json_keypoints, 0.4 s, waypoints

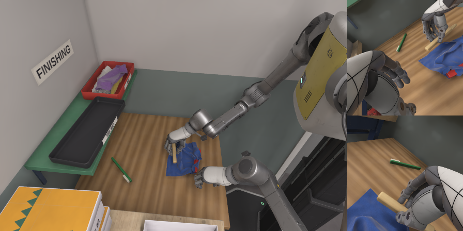R 537 42 79, 4 11 -99, 88 46 9, 13, tips 16 35 135, 25 65 135, 7 64 135, -11 62 132. L 340 182 137, 5 -12 -99, -99 -12 -3, 40, tips 14 -23 134, 25 -79 135, 7 -79 135, -11 -79 131. Base. Camera 363 647 885, 22 -71 -66, -94 -33 4
{"right": {"points": [531.4, 29.1, 198.2, 522.0, 34.3, 77.5, 551.5, 49.6, 80.5], "thumb": [16.0, 35.1, 134.7], "index": [25.3, 65.1, 135.2], "middle": [6.5, 64.2, 134.8], "ring": [-11.3, 62.5, 131.8]}, "left": {"points": [334.5, 196.7, 255.7, 310.8, 178.2, 135.7, 370.1, 185.3, 137.8], "thumb": [14.0, -22.7, 134.1], "index": [24.9, -78.6, 135.1], "middle": [6.7, -78.8, 135.3], "ring": [-11.1, -79.4, 131.3]}, "base": [0.0, 0.0, 0.000]}

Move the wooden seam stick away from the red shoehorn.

{"right": {"points": [611.1, 14.5, 184.9, 610.1, 23.4, 64.8, 629.2, 31.1, 67.0], "thumb": [17.9, 51.2, 129.2], "index": [24.1, 56.7, 132.3], "middle": [6.3, 60.8, 133.0], "ring": [-11.3, 59.5, 130.8]}, "left": {"points": [334.6, 196.5, 255.7, 310.9, 178.0, 135.7, 370.2, 185.1, 137.8], "thumb": [13.8, -22.6, 134.1], "middle": [6.7, -78.3, 135.3]}}
